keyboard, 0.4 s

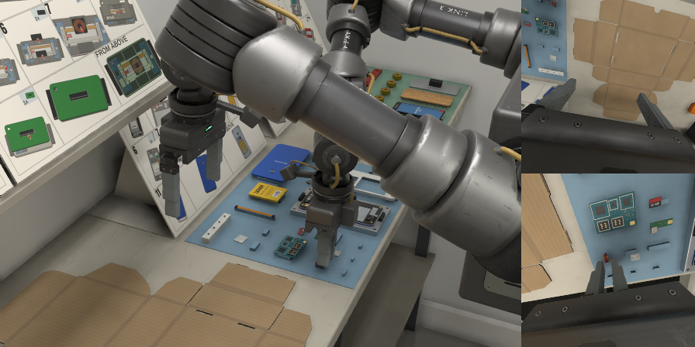R 140 795 1148, 0 100 0, 40 0 92, 14. L -77 608 1038, 0 100 0, -43 0 -90, 110. Base. Camera 823, 2 49 87, 100 -4 0

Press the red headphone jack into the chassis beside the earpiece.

R> a2 f3 s1
